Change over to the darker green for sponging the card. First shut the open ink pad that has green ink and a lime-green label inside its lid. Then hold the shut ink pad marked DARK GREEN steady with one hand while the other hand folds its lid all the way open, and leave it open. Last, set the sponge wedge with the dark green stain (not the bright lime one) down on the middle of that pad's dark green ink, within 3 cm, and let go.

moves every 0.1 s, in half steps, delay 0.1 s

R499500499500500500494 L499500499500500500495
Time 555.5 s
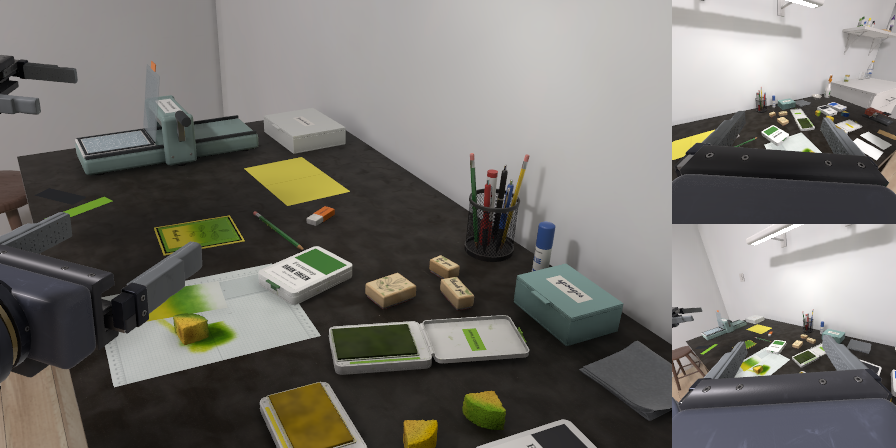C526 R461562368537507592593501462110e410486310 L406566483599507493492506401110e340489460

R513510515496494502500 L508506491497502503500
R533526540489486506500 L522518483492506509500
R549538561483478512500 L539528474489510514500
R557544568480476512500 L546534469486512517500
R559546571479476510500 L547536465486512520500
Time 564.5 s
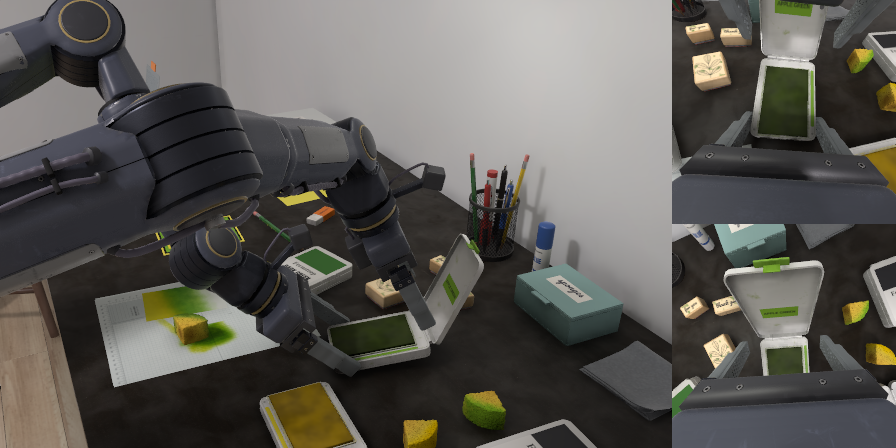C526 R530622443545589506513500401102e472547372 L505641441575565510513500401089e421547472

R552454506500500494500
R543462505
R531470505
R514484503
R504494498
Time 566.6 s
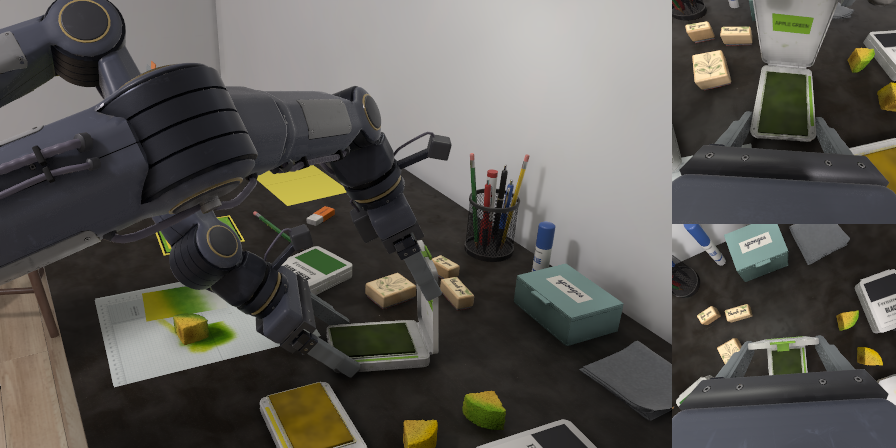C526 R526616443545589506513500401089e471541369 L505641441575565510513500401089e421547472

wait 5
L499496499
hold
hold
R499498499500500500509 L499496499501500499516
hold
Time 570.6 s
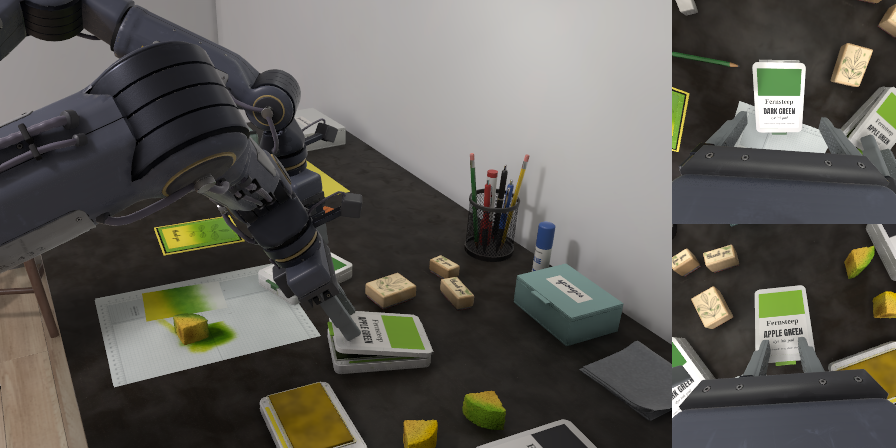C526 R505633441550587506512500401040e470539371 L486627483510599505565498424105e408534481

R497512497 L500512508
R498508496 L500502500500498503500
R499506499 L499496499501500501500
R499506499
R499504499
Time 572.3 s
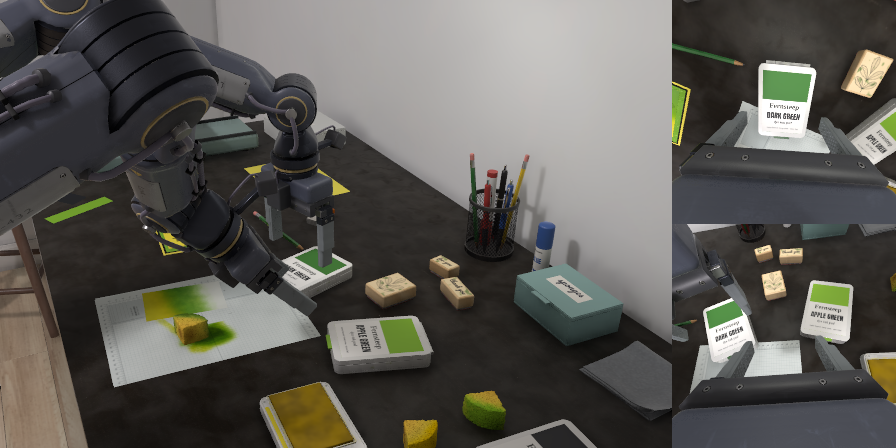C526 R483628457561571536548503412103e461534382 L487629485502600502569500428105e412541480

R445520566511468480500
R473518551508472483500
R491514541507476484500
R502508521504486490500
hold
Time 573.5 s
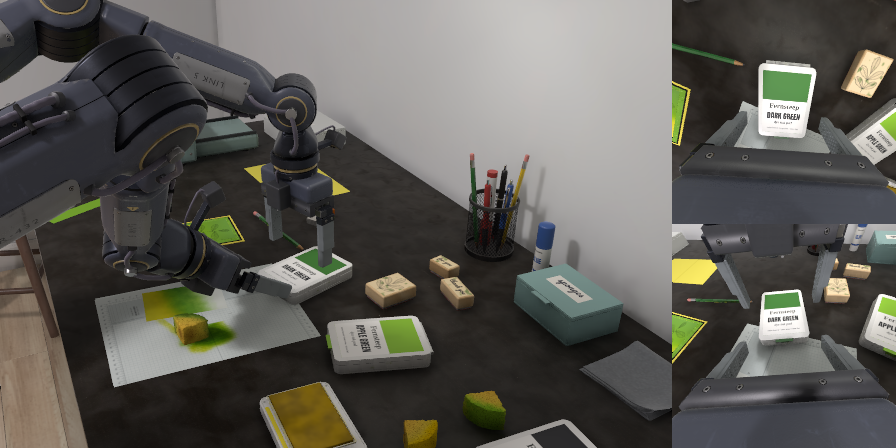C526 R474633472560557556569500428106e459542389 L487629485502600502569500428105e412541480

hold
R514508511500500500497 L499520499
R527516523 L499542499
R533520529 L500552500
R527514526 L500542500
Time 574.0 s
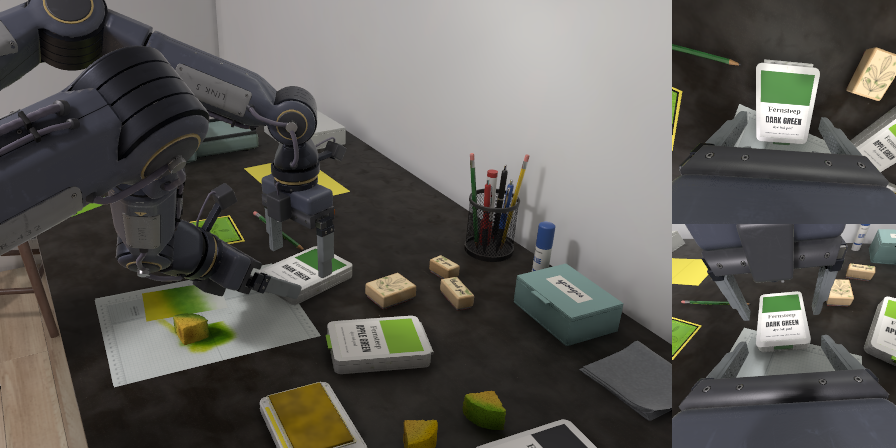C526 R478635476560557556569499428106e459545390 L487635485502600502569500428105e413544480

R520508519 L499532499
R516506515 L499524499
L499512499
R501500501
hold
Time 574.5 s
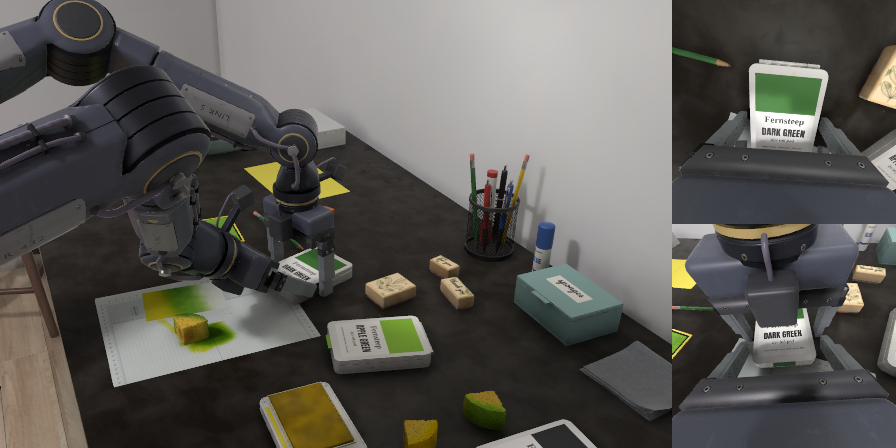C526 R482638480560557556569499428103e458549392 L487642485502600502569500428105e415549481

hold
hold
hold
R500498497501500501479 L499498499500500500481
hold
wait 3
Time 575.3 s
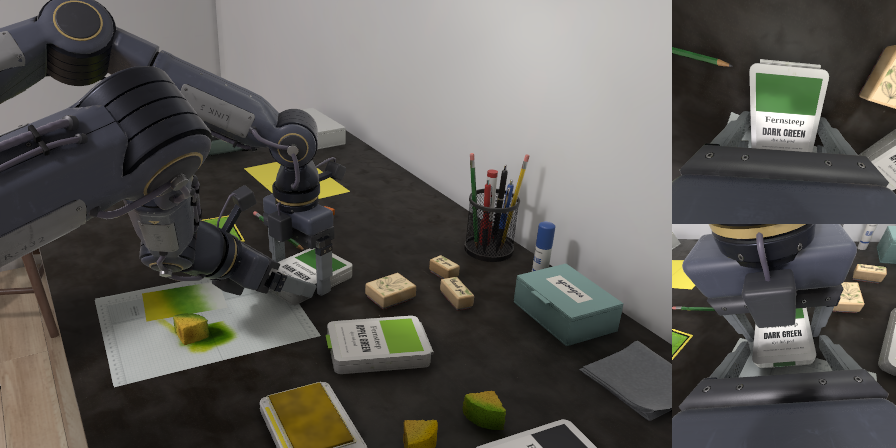C526 R482638480559558557569500428093e459549392 L487642485502600502569500428089e415549481

hold
R500496497 L499500499501500499495
R500490497500500497492 L499502499
R500484497
R500478500 L497506500
R500474500501500499500
R501468501 L497512500
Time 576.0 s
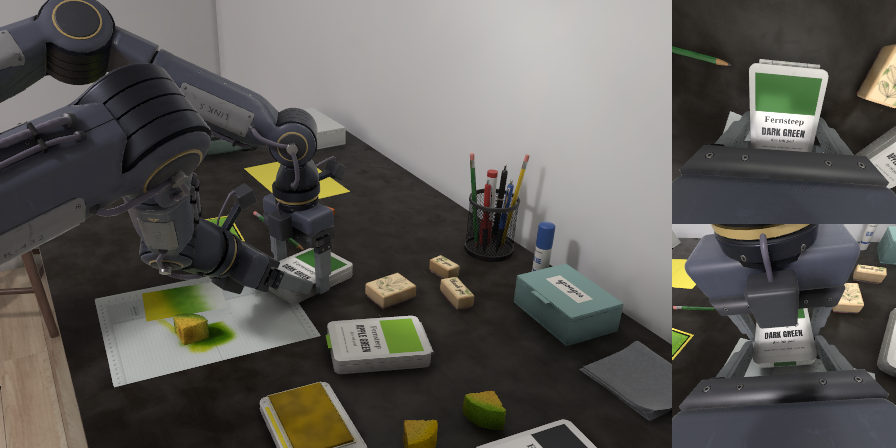C526 R482637480559558556569500428088e459548392 L487642485503600502569499428089e414548481

R503462503
R503458503
R504458504
R504462504
R504470504 L493514499
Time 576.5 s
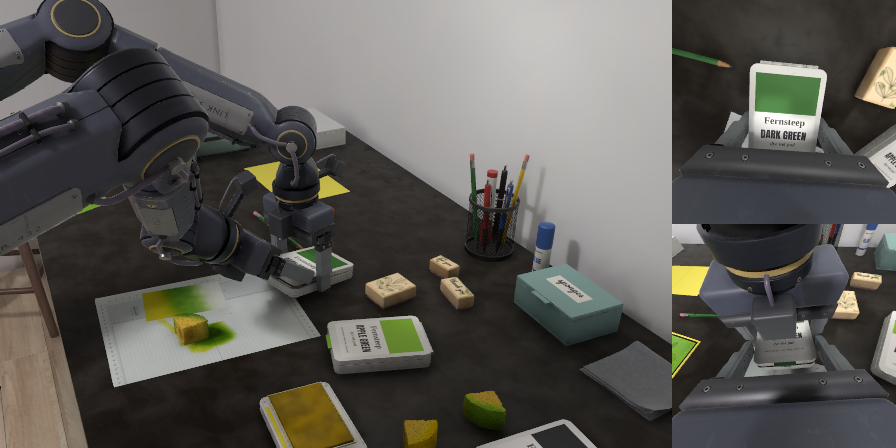C526 R483632481558559556569501428088e459544390 L487641485504600502569498428089e414548481

L493510496
L494504497
hold
R500494497
hold
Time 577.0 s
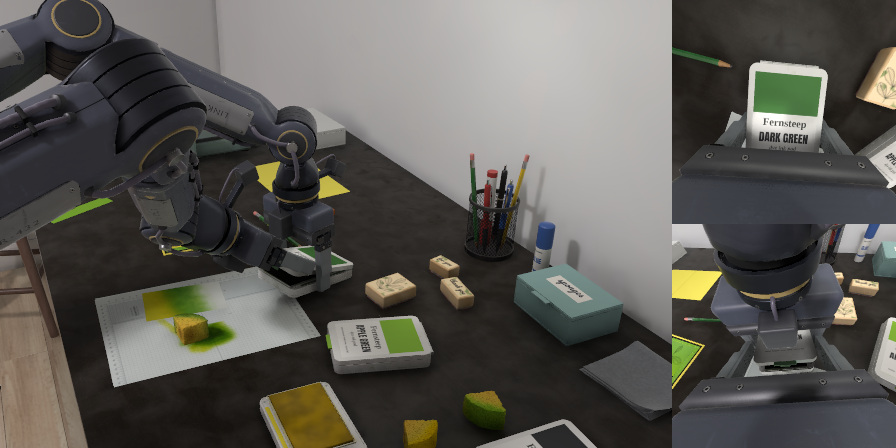C526 R483629481559558557569500428088e458543390 L487641485503600502569499428089e414548481

hold
L499498499500500500500
hold
hold
hold
L499498499
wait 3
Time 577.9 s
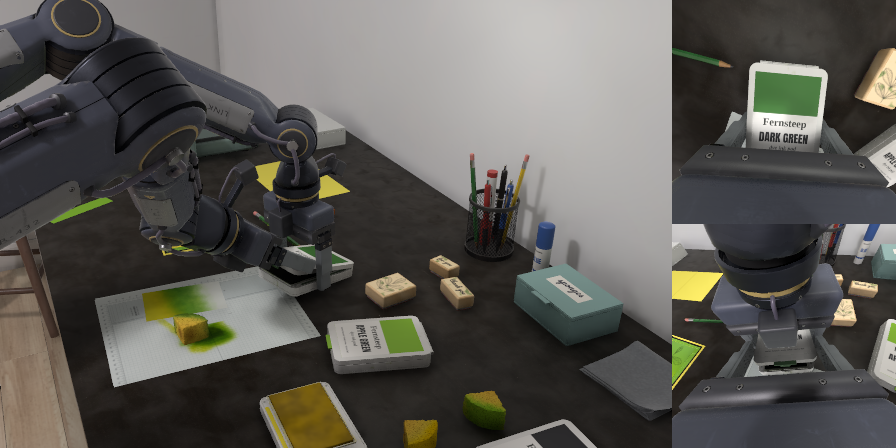C526 R483629481559557557569500428088e458543390 L487641485503600502570499428089e414548481

hold
L499498499
hold
hold
hold
L499498499500500500510
L499498499500500500509
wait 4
L498488496
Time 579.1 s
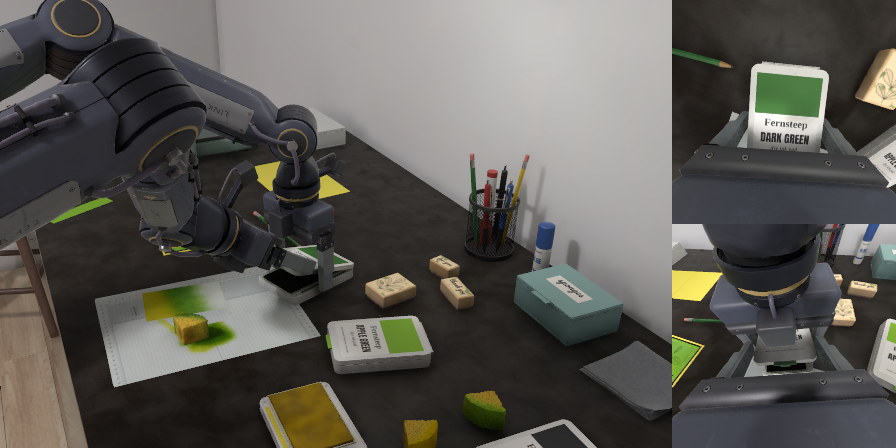C526 R483629481559557557569500428088e458543390 L487641486503600502570499428098e414548481

L496464496501502501500
L496452496
L497468497
L497490497
hold
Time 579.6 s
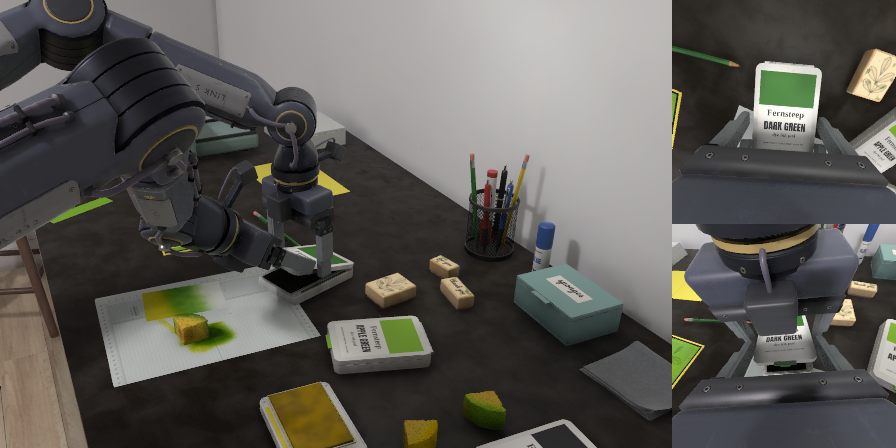C526 R483629481559557557569500428088e458543390 L487634485503600502569500428098e413544481

hold
R499498499500500500512 L499498499500500500490
hold
hold
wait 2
L500498497500500500497
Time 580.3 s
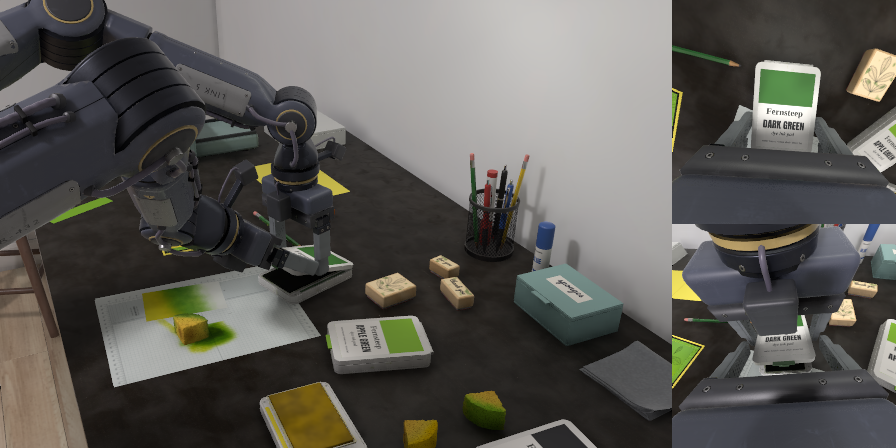C526 R483629481559557557569500428100e458543390 L487634485503600502569500428089e413544481

hold
L500498497500500500496
R498508496 L499498499500500500508
R493534490
R491556486
R490554487
R493538490
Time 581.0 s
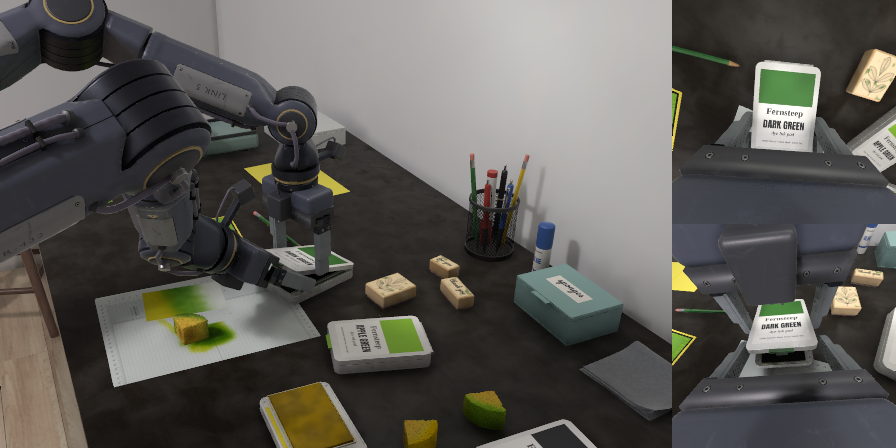C526 R482637480559557557569500428100e459548391 L487634485503600502569500428089e413544481

R496518493
hold
hold
R499498499500498500500
hold
hold
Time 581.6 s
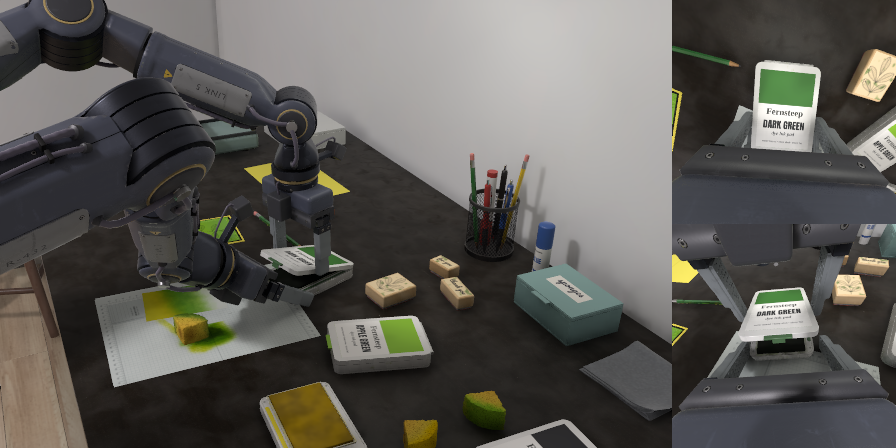C526 R481641479559557557570500428100e459552392 L487634485503600502569500428089e413544481

hold
hold
L498500496
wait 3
R499498499500500500485
hold
hold
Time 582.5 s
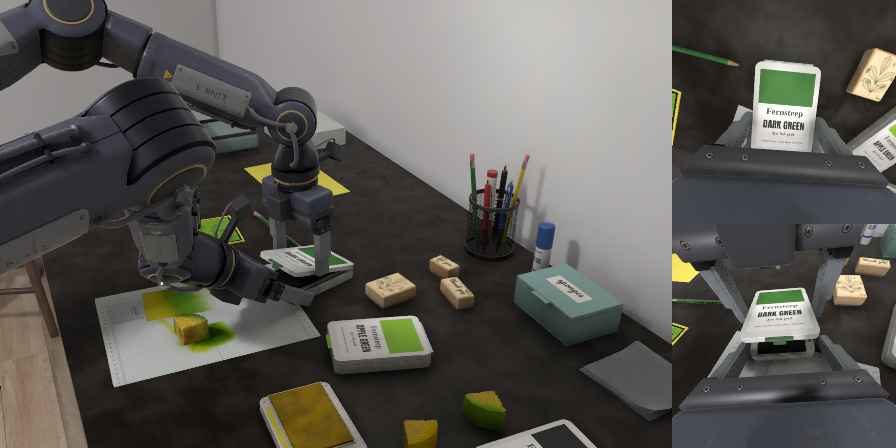C526 R481641479559558557570500428100e460552392 L487634485503600502569500428089e413544481

hold
hold
hold
R503498497501502499495 L499494501503500500500
L504480504504498498500
R501498496 L511466508507498496500
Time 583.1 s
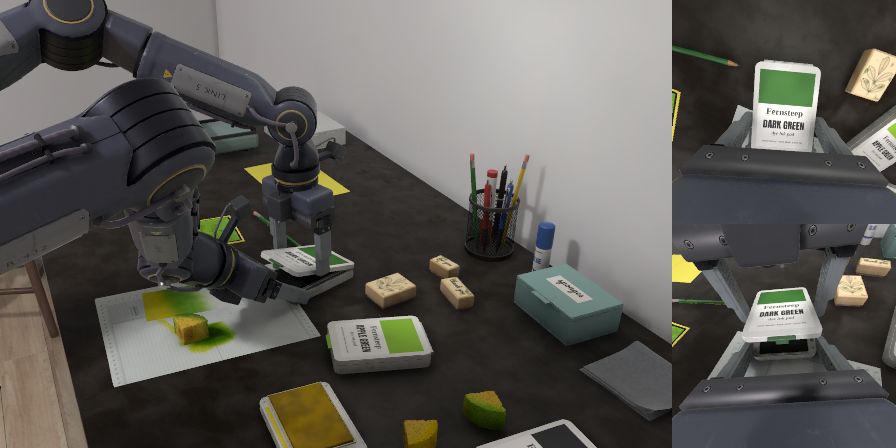C526 R481641479559557558570500429088e460552392 L487633485503600503569500428089e413543480

L522454518508498491500
L529450528510498490500
L538456536511498488500
L540468539511498488500
L540480539511498488500
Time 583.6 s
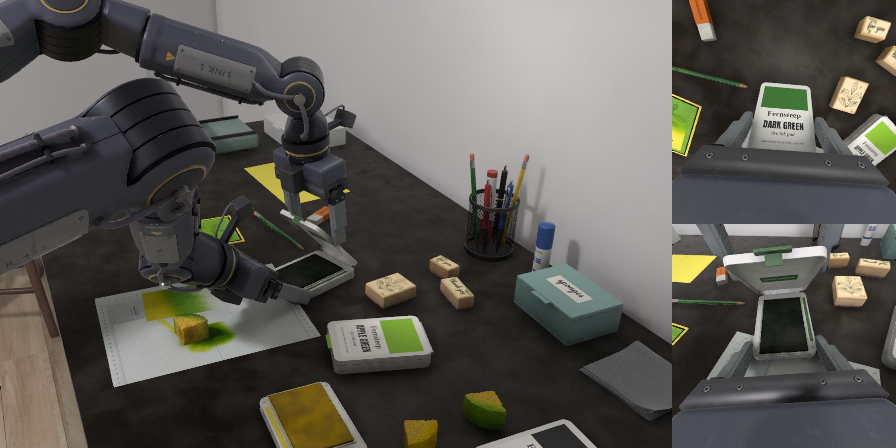C526 R481641479559557558570500429088e460552392 L494623492510599510569500428089e413540479

R497498497500502500500 L532492533508498491500
L517500519
L504502507
hold
hold
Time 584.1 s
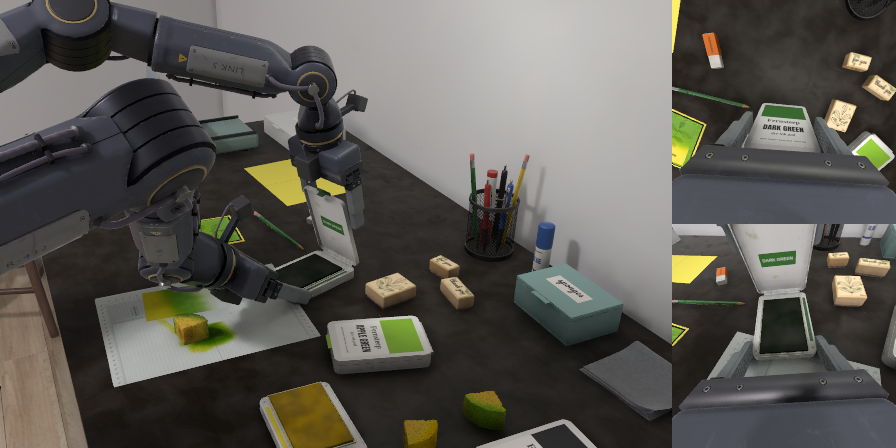C526 R481641479559557557570500428088e460552392 L500620497515598514570500428089e416543477

L497504500501500499510
hold
hold
L498500496
L494496492
L483490481504500496500
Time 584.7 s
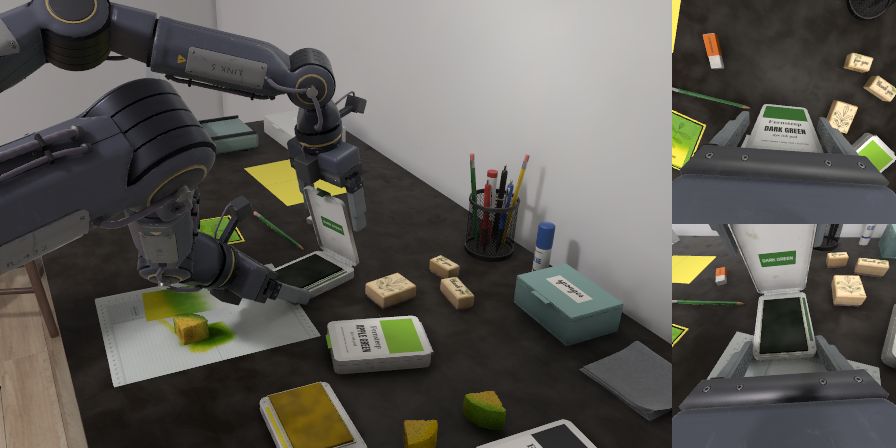C526 R481641479559557557569500428088e460552392 L500621498515598515570500429099e416543477

L470484471508500491500
L464480465510500490500
L467484468508500491500
L483492481
L494496492501500499500
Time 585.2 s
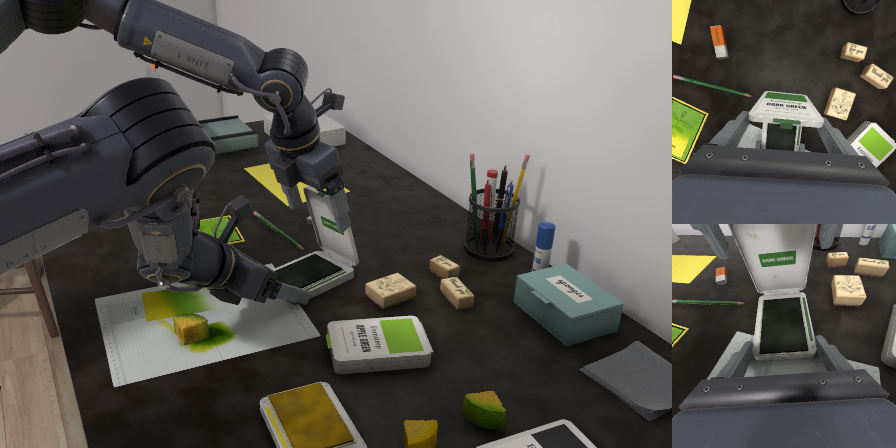C526 R481641479559557557569500428088e459552392 L493618491521595521570500428099e409530479

hold
L499498499
L499498499500500500460
L499500499500500500460
L499498499500500500460
L499498499500500500460
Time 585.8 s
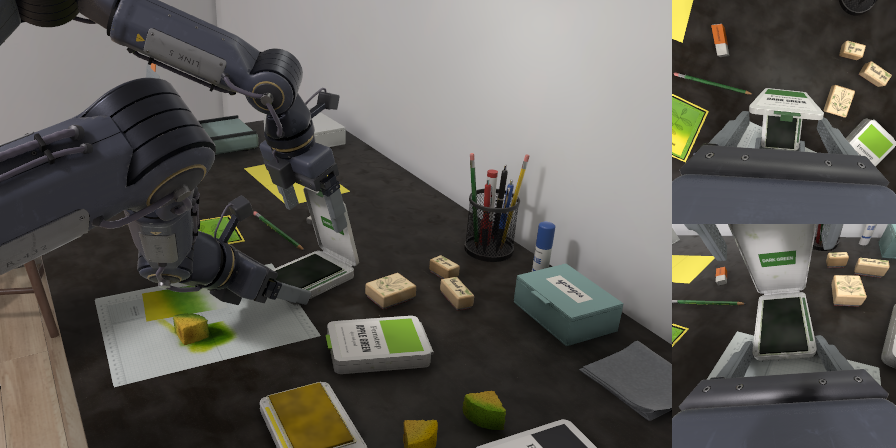C526 R481641479559557557569500428088e460552392 L493617490522595521570500428093e408529479

L499498499500500500473
hold
hold
hold
L503496500
L514490511
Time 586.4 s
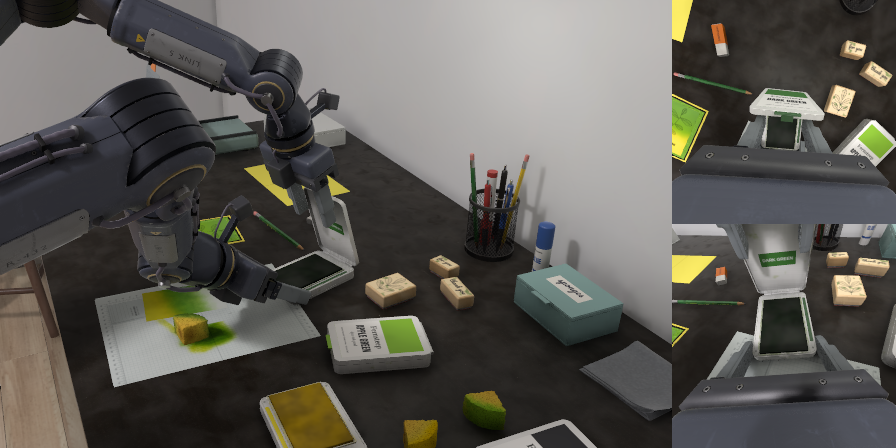C526 R481641479559557557569500428088e460552392 L493618491522595521570500428052e408530479

L530486526
L543488542499500501500
L555496550501500499500
L559510557510500490500
L558524555518500481500
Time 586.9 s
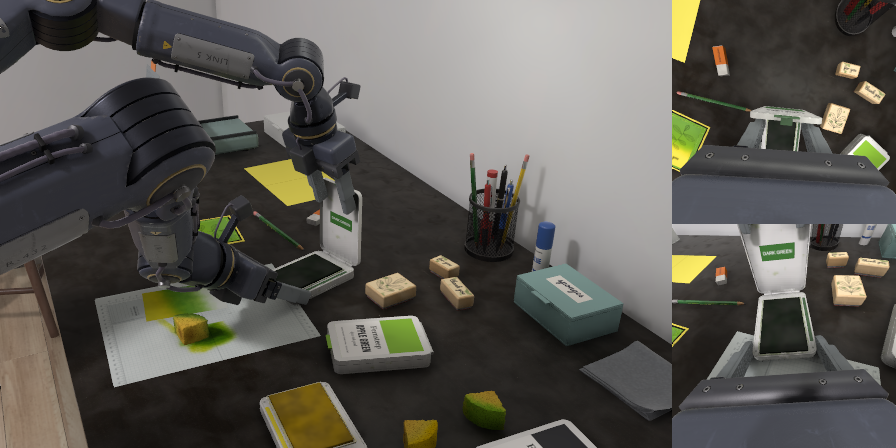C526 R481641479559557557569500428088e460552392 L502616499522595521570500428052e414538477

L556540554524500475500
L550552546525500474500
L539560535525500474500
L529564525525500474500
L517558514522500477500
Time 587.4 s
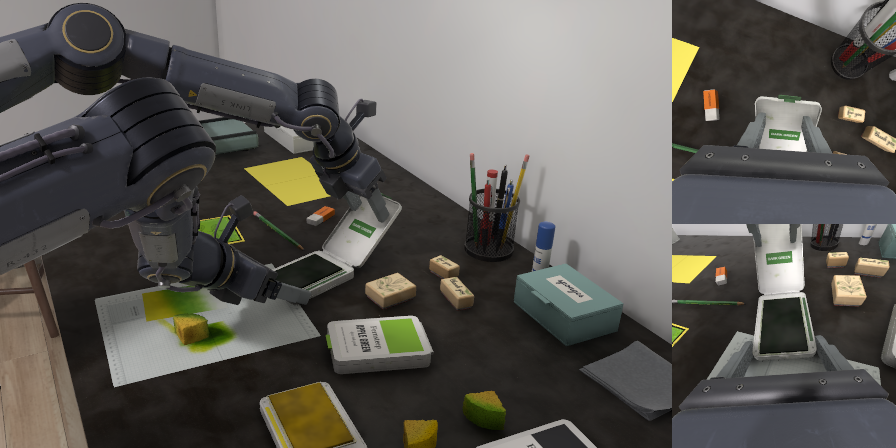C526 R481641479559557557569500428088e460552392 L515627513539584538570500429052e420551475

L510548504518500481500e519518474
L503532500512502487500
L500518497508502491500
L499510499
L497506497
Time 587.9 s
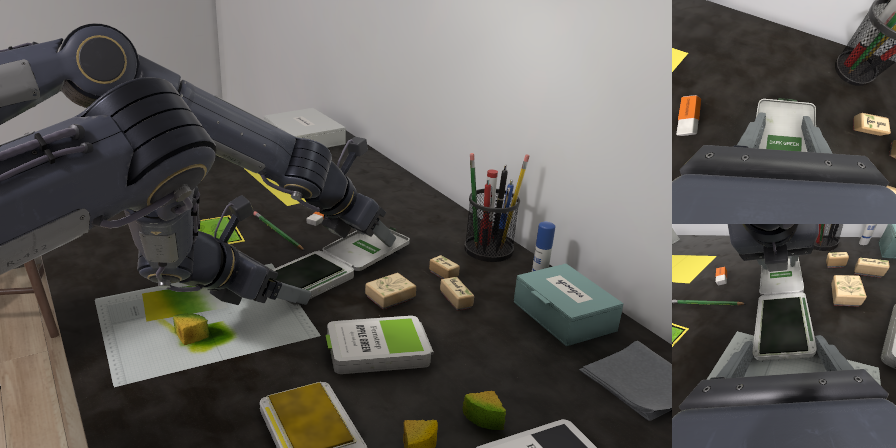C526 R481641479559557557569500428088e459552392 L518639515551571549569500428052e424555470

hold
hold
R500498497500500500516 L483466500500500500493
L466434504
L445420508499502501500
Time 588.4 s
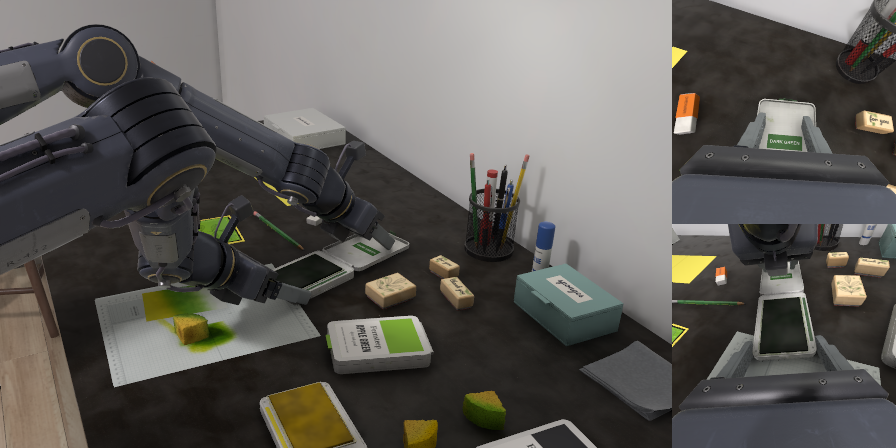C526 R481641479559557557570500428088e460552392 L517638515551571549569500428052e423553471

R499498499 L425428511497504503500
L413434516497504503500
R496496496 L404440516499504504500
R484484485 L403448515499504504500
R471468472499500501500 L403452515497504503500
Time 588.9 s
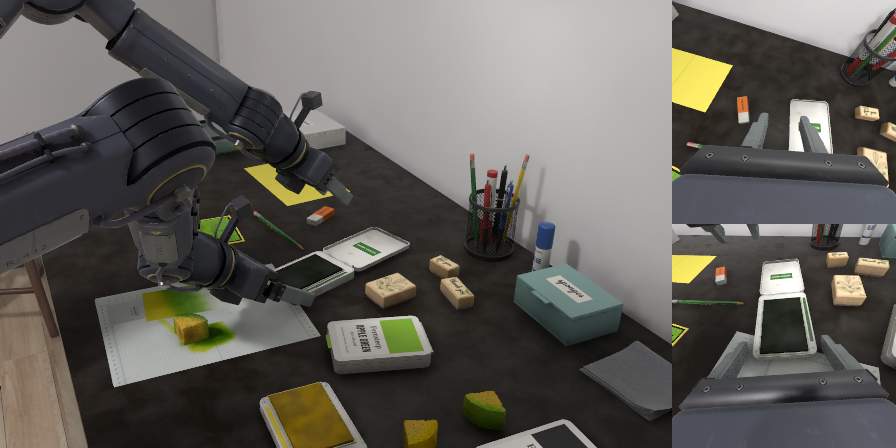C526 R481641479559557557569500428104e460551392 L498619519551572547567500426045e409527476

R460450461495504509500 L401454516497504503500
R451440450489510514500 L399458519497504503500
R442438445485512519500 L397460518497504503500
R435446441485512519500 L397462515499504504500
R431456436485512519500 L397464515499504504500
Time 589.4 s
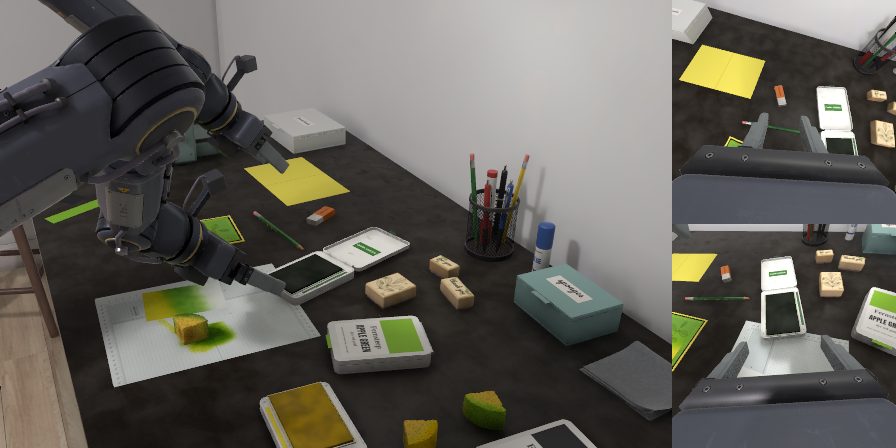C526 R470629468556566550566501424104e459536386 L472608524551575543565500424045e389509478

R425470434485512519500 L401466516497504503500
R424490432485514522500 L413472513497506503500
R422510434485514522500 L429478510497506506500
R441530449485512519500 L462488502499504504500
R461538465486510517500 L487494499
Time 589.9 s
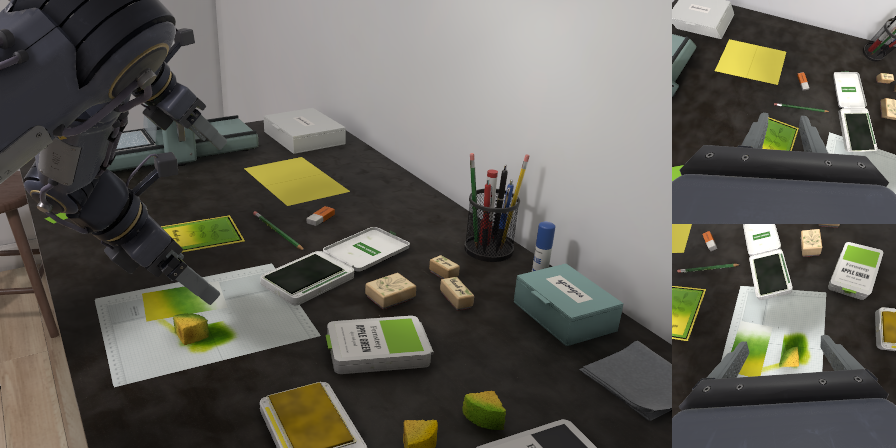C526 R451623451548581534556501417104e456524382 L448600528550577539561500421045e367501479

R483528481492506511500 L500498497
R494510492
hold
hold
hold
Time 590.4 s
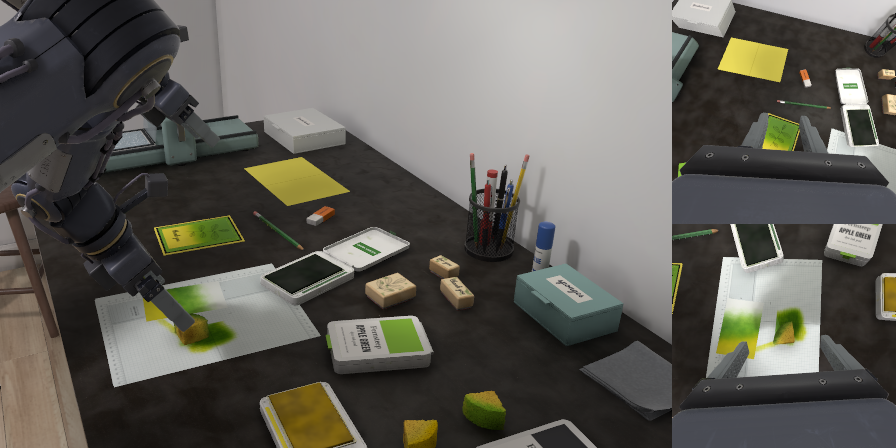C526 R446629447543586526552500415104e456527383 L446599528550578539561501420045e365501479

hold
R504522501500500500460
R509546505500498500460
R514556508500498500460
R517546508500498500460
R514534505500498500500
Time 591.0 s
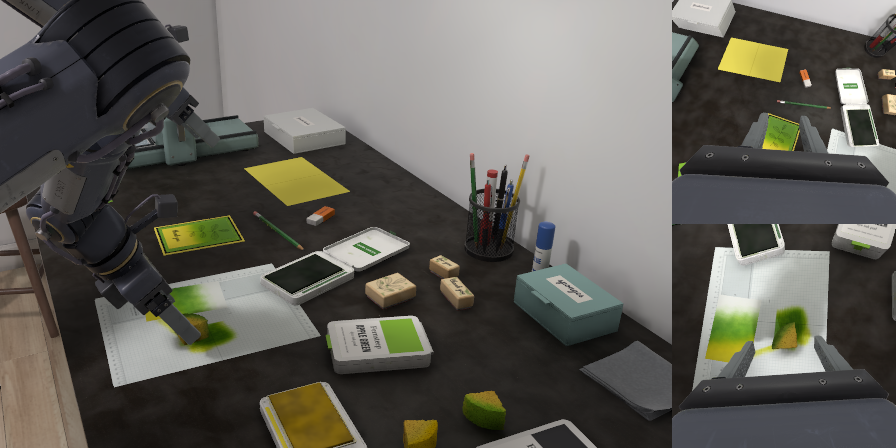C526 R449639449542587526553500415071e457534387 L446599528550578539561501420045e365501479

R510526504
R506512503
hold
hold
hold
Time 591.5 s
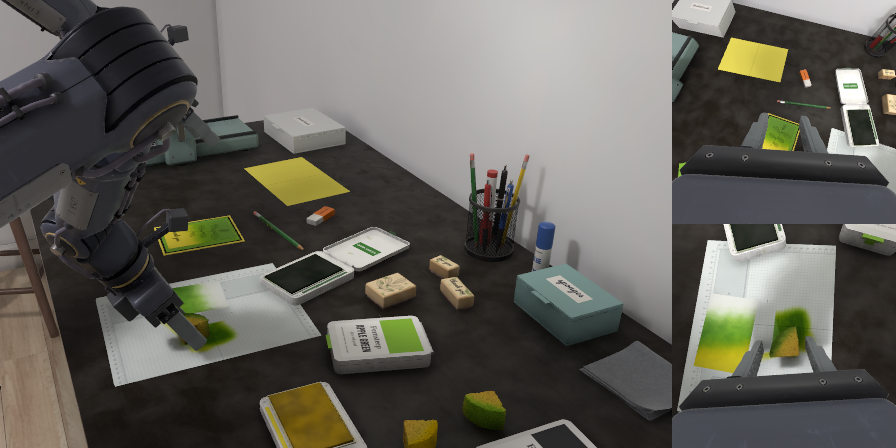C526 R450642450542587527554500416060e458537388 L446599528550578539561501420045e365501479

hold
R500500497500500500490
R500500497500500500490
R500500497500500500490
hold
R500500497500500500490
R500500497500500500490
R500500497500500500490
R499500499500500500490
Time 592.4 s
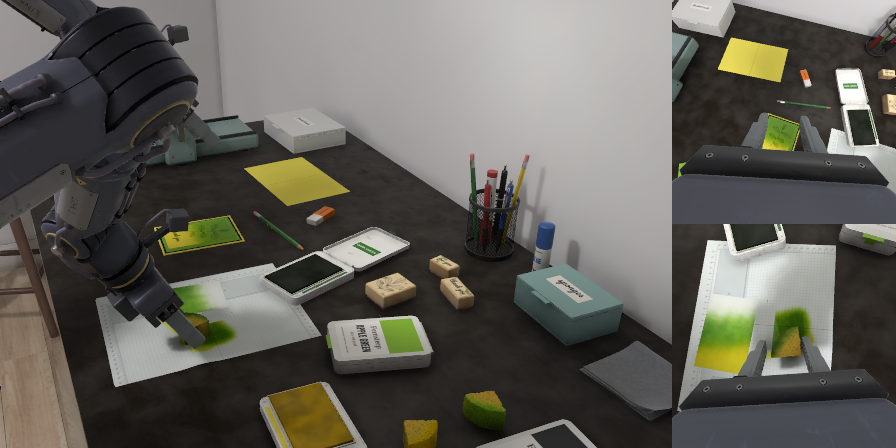C526 R450642450542587527554500416043e458537388 L446599528550578539561501420045e365501479

R499500499500500500490
R499500499500500500490
hold
R500500497500500500497
hold
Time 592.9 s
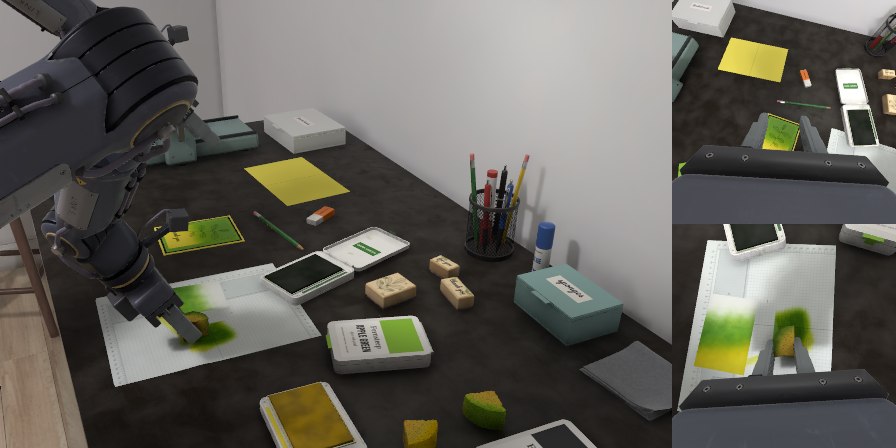C526 R450642450542587527554500416025e458537388 L446599528550578539561501420045e365501479

hold
hold
R500498497
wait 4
R499486499
R497464500
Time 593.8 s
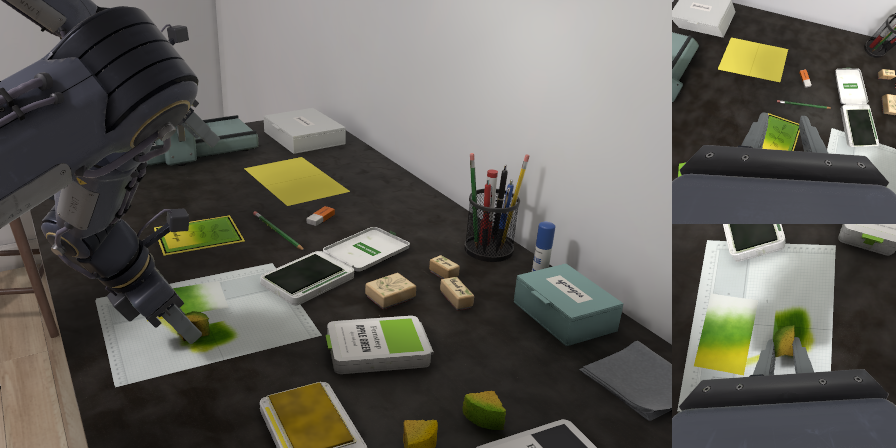C526 R450641450542587527554500416023e458536387 L446599528550578539561501420045e365501479

R504444507500496500500
R516430515500490500500
R532434528500482500500
R545448543500478500500
R556464554501476499500
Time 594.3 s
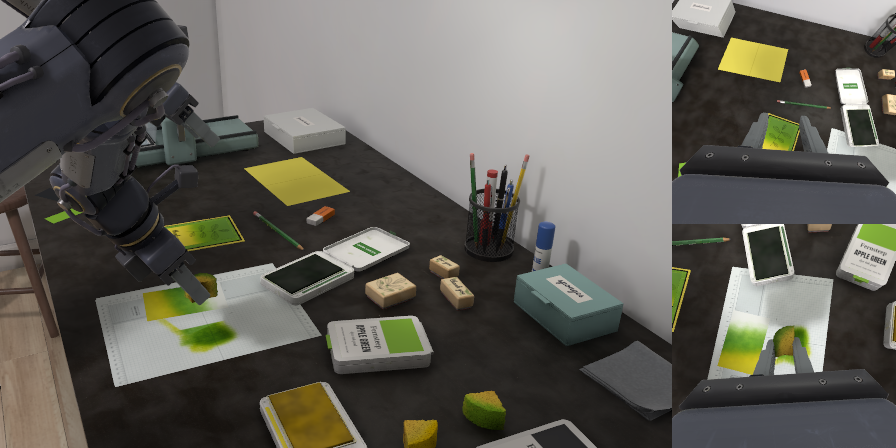C526 R455627455539587530562500421023e458528382 L446599528550578539561501420045e365501479

R561478555501476499500
R561486555500478500500
R563492558500480500500
R562500560503480500500
R562506557501480499500
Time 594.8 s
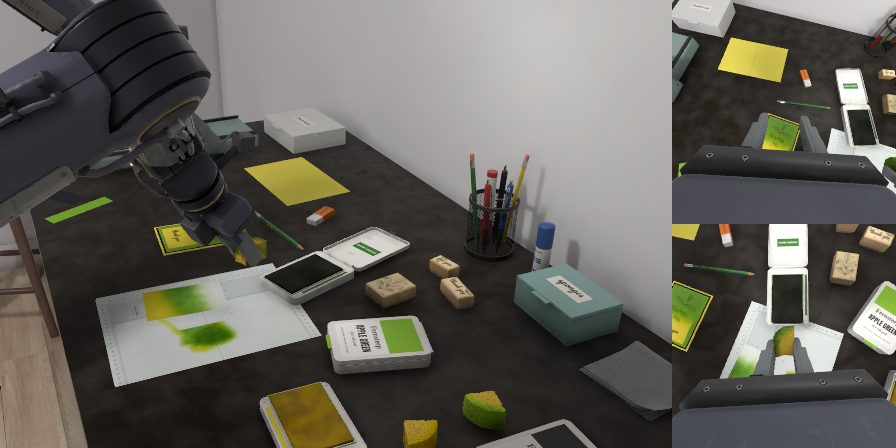C526 R471623470533587537576500435023e462533380 L446599528550578539561501420045e365501479

R556514551500482500500
R549520544500484500500
R537524533501488499500
R526522522501494499500
R513516512
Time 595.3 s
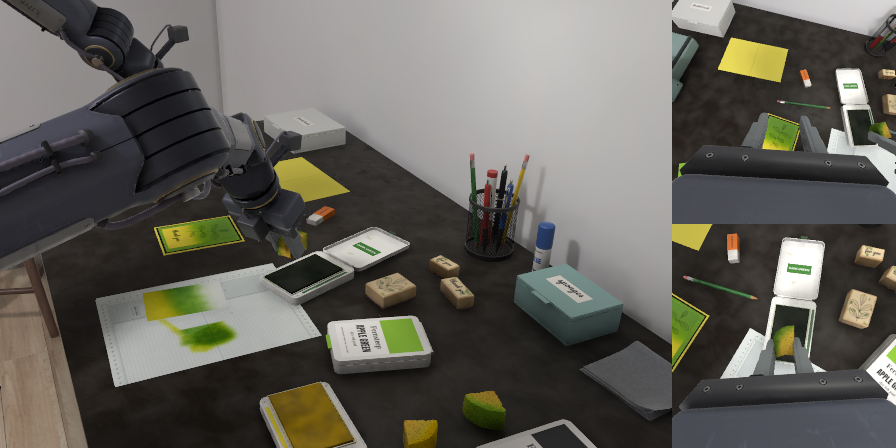C526 R484628483527587542584500446023e464547385 L446599528550578539561501420045e365501479

hold
hold
hold
hold
R507516501
R513532507500498500500
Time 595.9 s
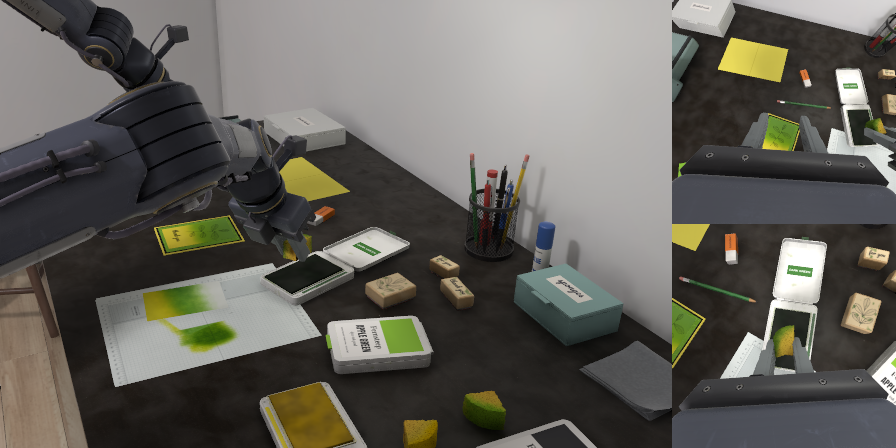C526 R485630484527587542584500446023e464550386 L446599528550578539561501420045e365501479

R510536504
R504526501
R501514499
R500504497
hold
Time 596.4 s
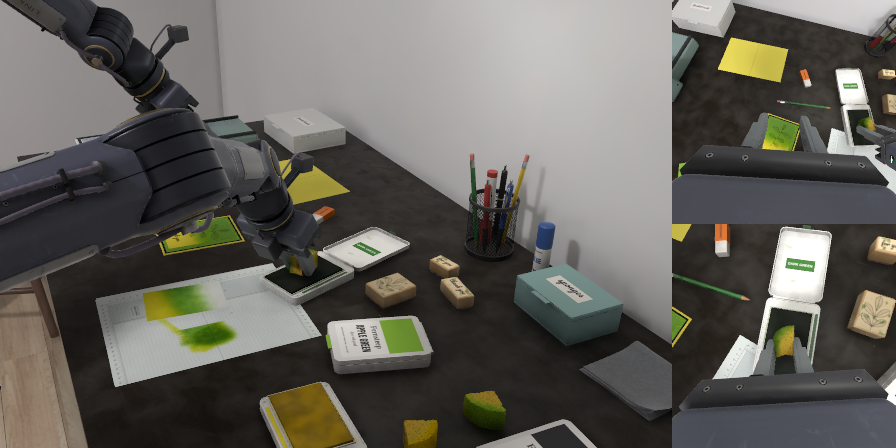C526 R487637485527587542585500447023e463557388 L446599528550578539561501420045e365501479

hold
R499498499500500500539
hold
hold
hold
hold
